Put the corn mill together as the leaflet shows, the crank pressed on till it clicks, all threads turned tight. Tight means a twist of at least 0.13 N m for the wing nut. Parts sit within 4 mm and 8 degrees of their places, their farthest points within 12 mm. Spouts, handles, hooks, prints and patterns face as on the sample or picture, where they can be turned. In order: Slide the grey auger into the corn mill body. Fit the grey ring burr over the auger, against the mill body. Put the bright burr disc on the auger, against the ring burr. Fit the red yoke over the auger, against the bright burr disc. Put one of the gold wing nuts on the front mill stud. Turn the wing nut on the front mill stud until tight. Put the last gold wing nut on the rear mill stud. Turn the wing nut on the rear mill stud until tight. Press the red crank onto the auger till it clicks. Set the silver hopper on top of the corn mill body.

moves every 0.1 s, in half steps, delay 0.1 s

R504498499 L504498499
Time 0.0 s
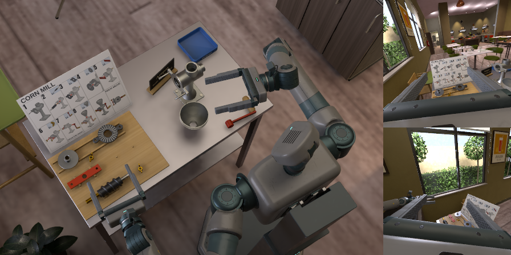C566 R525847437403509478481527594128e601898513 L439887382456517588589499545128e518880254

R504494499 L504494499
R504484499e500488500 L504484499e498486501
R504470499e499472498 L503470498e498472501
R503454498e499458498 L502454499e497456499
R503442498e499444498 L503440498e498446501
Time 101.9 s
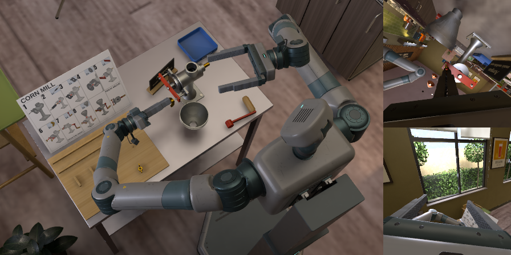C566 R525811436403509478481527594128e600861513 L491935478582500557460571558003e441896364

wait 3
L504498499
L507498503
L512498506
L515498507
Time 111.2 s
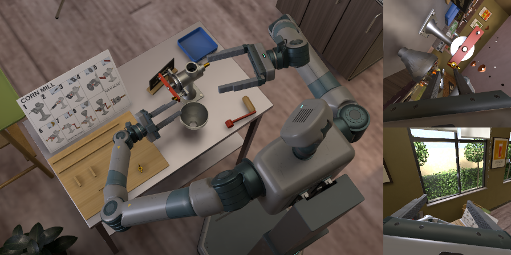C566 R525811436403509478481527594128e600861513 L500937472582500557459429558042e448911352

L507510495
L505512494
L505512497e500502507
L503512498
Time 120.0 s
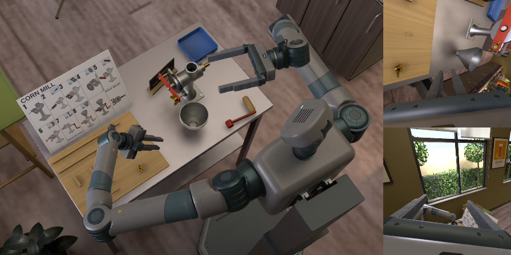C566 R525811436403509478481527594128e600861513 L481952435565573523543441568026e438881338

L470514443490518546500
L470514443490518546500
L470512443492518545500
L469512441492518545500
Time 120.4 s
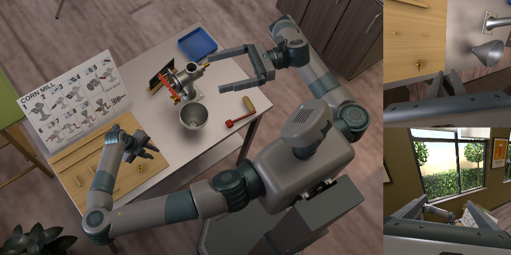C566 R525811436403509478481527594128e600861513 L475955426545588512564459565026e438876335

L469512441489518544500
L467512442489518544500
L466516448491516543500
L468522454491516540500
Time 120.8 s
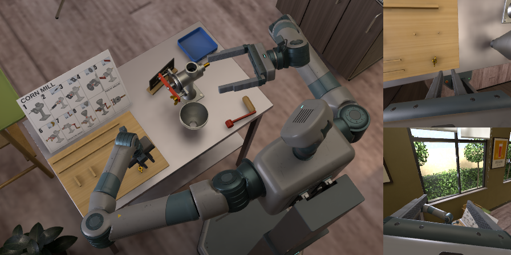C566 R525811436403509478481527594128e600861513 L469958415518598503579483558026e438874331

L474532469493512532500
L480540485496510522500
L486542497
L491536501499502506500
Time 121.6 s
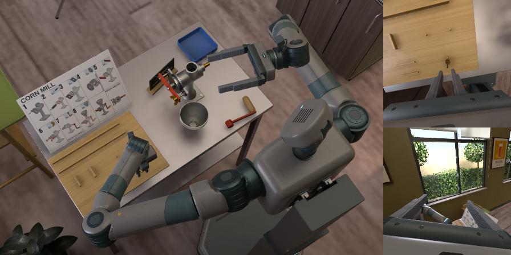C566 R525811436403509478481527594128e600861513 L463968411500600499585501552026e438878333

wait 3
L501498502500504500500
L501500504500510500500
L500504510500520500500e496500512
L497508514502528499500
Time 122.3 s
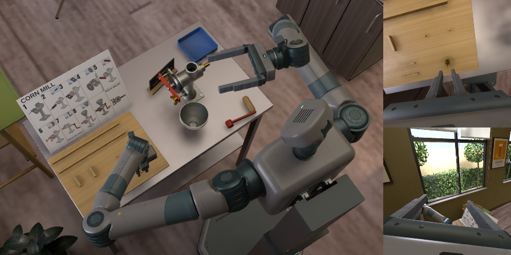C566 R525811436403509478481527594128e600861513 L462968411500600499587501550026e438878334

L495516518503528501500
L495520518503522501500
L497526514501514502500
L498526508500508500500
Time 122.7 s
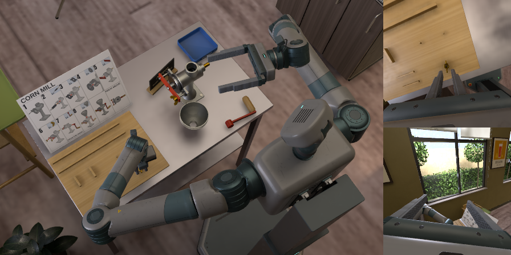C566 R525811436403509478481527594128e600861513 L461971414500600500593500536026e438879336

L501520504
L503514501
L503506501
hold
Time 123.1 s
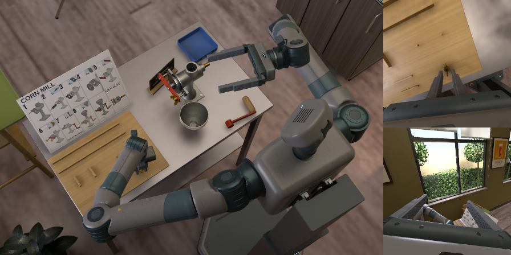C566 R525811436403509478481527594128e600861513 L461975415500600499594500534026e438881338

hold
L503498501500500500474
hold
hold
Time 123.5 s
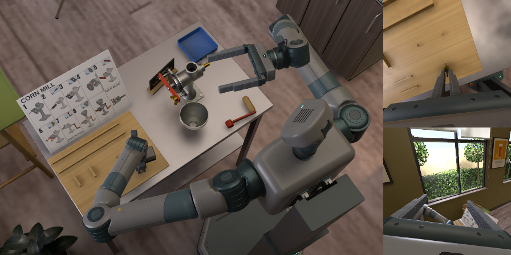C566 R525811436403509478481527594128e600861513 L461975415500600499594500534003e438881338

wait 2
L503494498
L503488498
L502474499
L502458499
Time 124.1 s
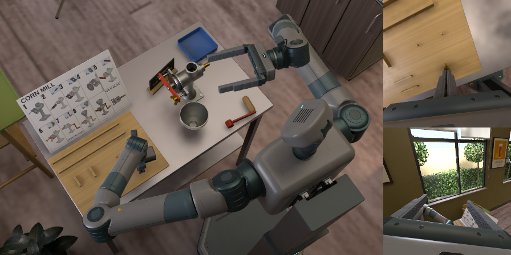C566 R525811436403509478481527594128e600861513 L461973415500600499594500534003e438880338

L502444499
L502438499
L504444499
L503456501
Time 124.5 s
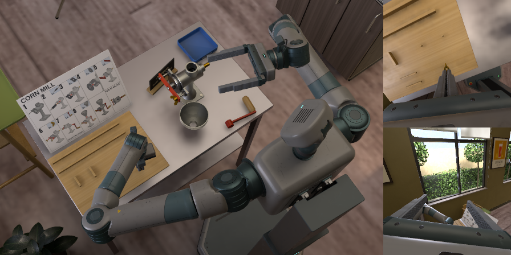C566 R525811436403509478481527594128e600861513 L461964415500600500594500534003e437877336

L504472499
L502486499
hold
hold
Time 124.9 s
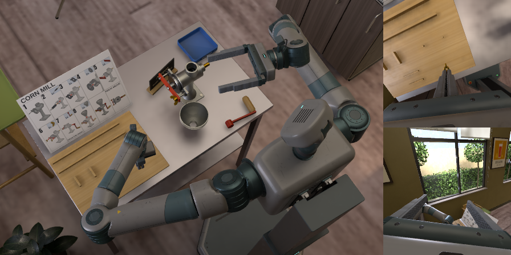C566 R525811436403509478481527594128e600861513 L461961415500600499594500534003e437876336

L505496507503500498500
L506494520507500493500
L511490536513500484500
L513486554517500476500
L516482569523500467500
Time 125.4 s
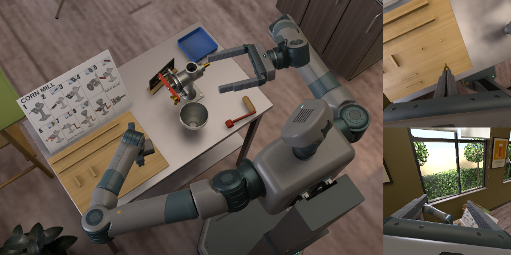C566 R525811436403509478481527594128e600861513 L462960419506600504594493534003e437876336

L519480580525500463500
L519478584529500461500
L521476587529498461500
L520474586529498461500e499514523
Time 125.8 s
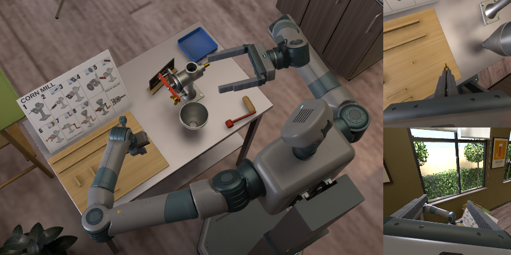C566 R525811436403509478481527594128e601861513 L465958432527595518590468531003e437877337

L519474587529500461500
L518472585530500462500
L518472585530500462500
L518472582529498461500
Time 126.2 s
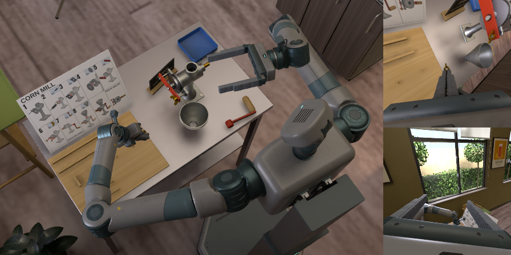C566 R525811436403509478481527594128e601861513 L468953447548582532579444524003e437880341

L519472584529498461500
L516472583529498461500
L516470583529500461500
L515470582529500461500
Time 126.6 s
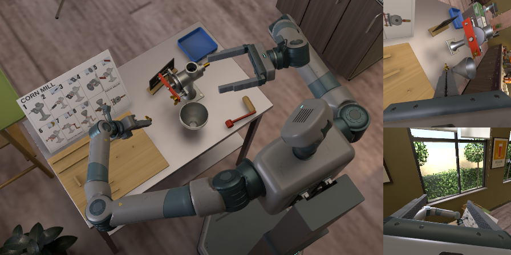C566 R525811436403509478481527594128e601861513 L470949461565562544564424513003e438887348

L515468582529500461500
L514468580529498461500
L514468580529498461500
L514468580529498461500
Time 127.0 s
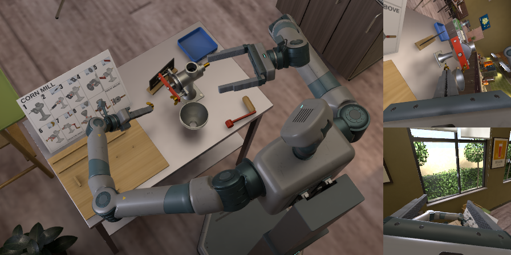C566 R525811436403509478481527594128e600861513 L472944475576538552544410500003e442898358

L514468580529500461500
L515470577527500465500
L515474575523500470500
L518480568516498477500
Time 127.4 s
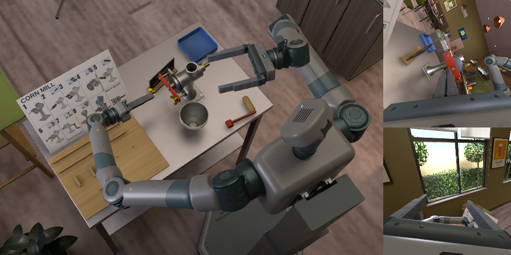C566 R525811436403509478481527594128e600861513 L474939488582511556523404484003e448910372

L518486558510498486500
L516490545504500492500
L513492530
L509496516
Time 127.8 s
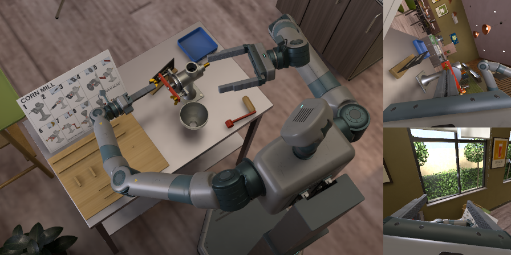C566 R525811436403509478481527594128e600861513 L476937499582500557514403479003e455915385

hold
hold
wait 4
L507496500
L511496502501498502500
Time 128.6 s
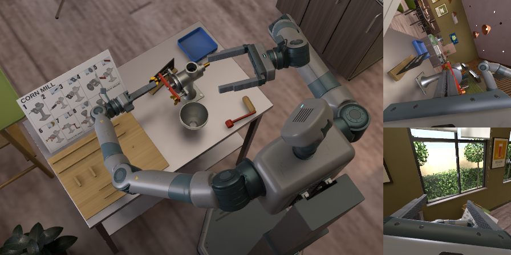C566 R525811436403509478481527594128e600861513 L476938500582500557514403479003e455915386

L512496504
L513498505
L515498507
L517498507
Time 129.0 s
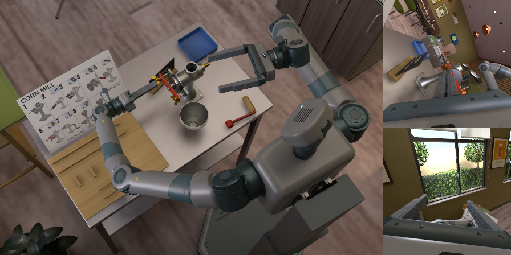C566 R525811436403509478481527594128e600861513 L478937501582500557515403479003e455915386

L517498507
L515496507
L502496499500500500500
hold
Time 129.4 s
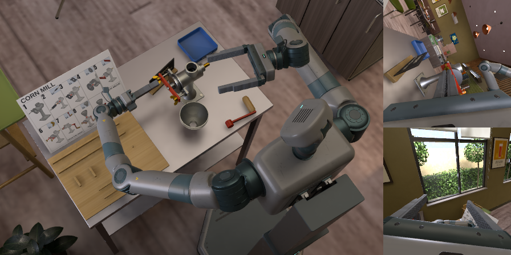C566 R525811436403509478481527594128e600861513 L479937501582500557515403479003e455916386

hold
hold
hold
hold
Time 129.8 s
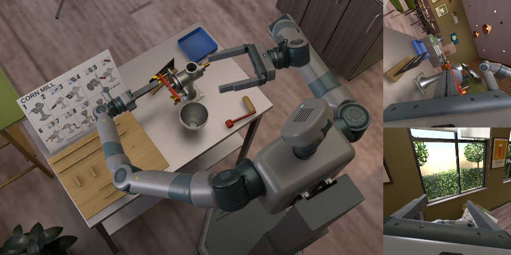C566 R525811436403509478481527594128e600861513 L479937501582500557515403479003e455915386

L504500502536498524500
L503504505573498549500
L503506508601498569500
L501506509608498576500
